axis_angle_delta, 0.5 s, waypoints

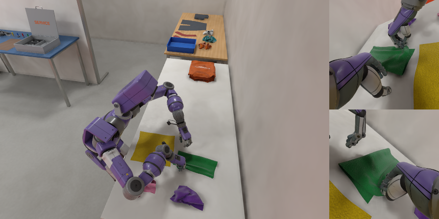R 471 24 815, 4 2 -100, 93 37 4, 0, tips 15 47 121, 21 54 125, 4 48 122, -12 49 122. L 435 192 853, -1 0 -100, -84 54 1, 31, tips 15 -24 124, 21 -70 125, 4 -70 125, -12 -71 122. Base. Camera 659 -687 1956, -30 69 -66, 91 41 2

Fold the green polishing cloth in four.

right position: -0.5 1.0 1.8; rotation: -0.32 0.91 0.25 2.1; thumb: 0.4 2.5 -1.4; index: -0.2 -2.1 -1.0; middle: 0.0 -0.3 -0.2; ring: 0.0 -0.1 0.0
left position: 0.0 0.0 0.0; gripper: 3.2; thumb: 0.0 0.1 0.0; index: 0.0 -0.1 0.0; middle: 0.0 0.0 0.0; ring: 0.0 0.0 0.0
base: 0.0 0.0 0.0
